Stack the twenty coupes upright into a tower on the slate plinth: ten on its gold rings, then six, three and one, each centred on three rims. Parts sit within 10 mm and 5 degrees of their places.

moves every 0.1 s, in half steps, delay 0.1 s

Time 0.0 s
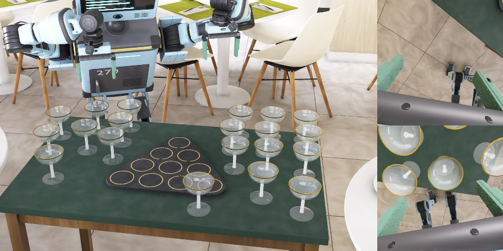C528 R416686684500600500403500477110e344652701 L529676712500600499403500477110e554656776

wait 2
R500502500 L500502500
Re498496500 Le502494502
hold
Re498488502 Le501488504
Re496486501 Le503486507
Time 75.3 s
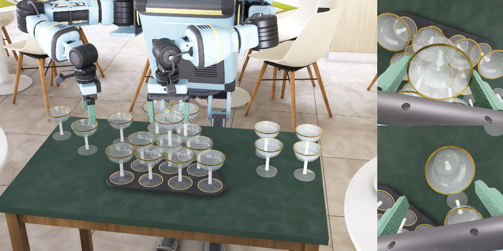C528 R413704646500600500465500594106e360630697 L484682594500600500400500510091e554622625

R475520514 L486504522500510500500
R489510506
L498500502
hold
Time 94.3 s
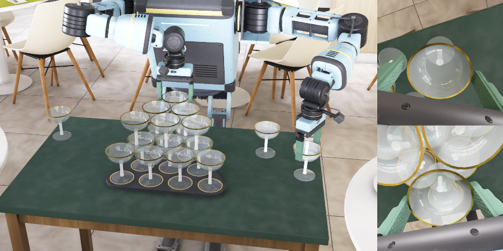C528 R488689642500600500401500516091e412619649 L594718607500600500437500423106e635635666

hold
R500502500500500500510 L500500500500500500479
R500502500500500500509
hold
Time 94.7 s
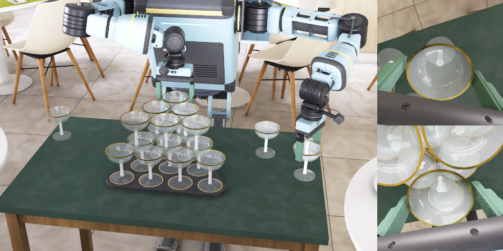C528 R488689642500600500401500516100e413619649 L594718607500600500437500423089e635636666

hold
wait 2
R500476500 L500472500
R498454502 L500442500
R481452507500504500500 L500420500
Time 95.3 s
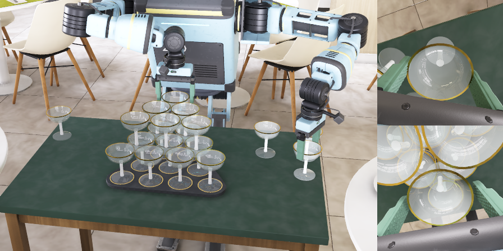C528 R488687642500600500401500516100e412618650 L594716607500600500437500423089e636635667

R461464513500506500506 L496412501
R440478518500508500500e444482529 L480412500
R423488521500512500500e428488538 L461418503
R410496525500514500500e416496548 L445424502
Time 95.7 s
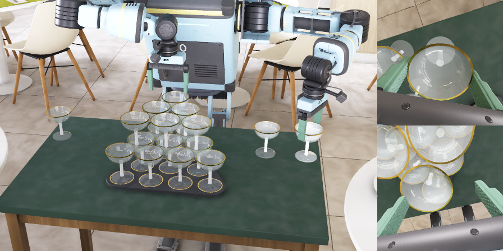C528 R480679645500600500402500520106e404614654 L593698607500600499437500422089e637632669

R403504529500512500500e409508557 L432432504
R399510531500512502500e409512565 L422434504
R397516530502512502500e412516574 L416438503
R397520530502512500500e414524584 L414444505
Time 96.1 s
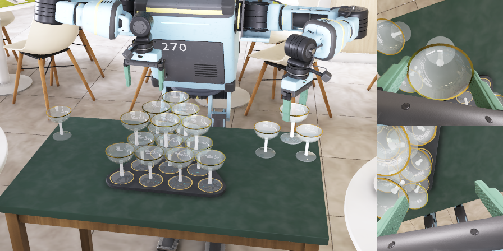C528 R459679651500600499405500530106e384615667 L578682608500600499437500423089e632626662

R397522528500512500500e418530593 L410446504
R399528529500512502500e428532597 L408448504
R399532531502512502500e437536602 L406452503
R399534531502512500500e443540612 L404456501
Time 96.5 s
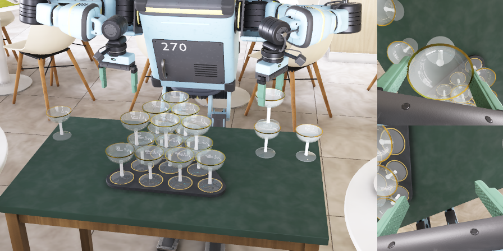C528 R437684658500600500408500539106e366621687 L559670609500600500437500422089e623619651

R399534529500512500500e455538618 L402458501
R401538529500514502500 L398462500e419462453
R403538529500514502500 L397466498e416462459
R403540529500512502500 L395474495e411468462
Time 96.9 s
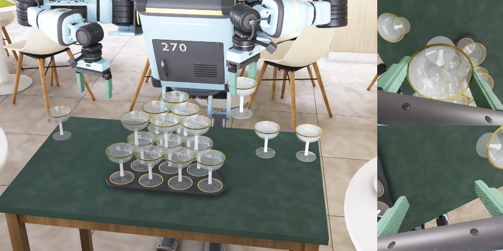C528 R413693665500600500413500549106e355632719 L534660609500600500437500422089e602608638

R405540530500512500500 L395482495
R410540529500512500500 L396488493
R416538526502512502500 L398496492
R427532521502512502500 L406500491
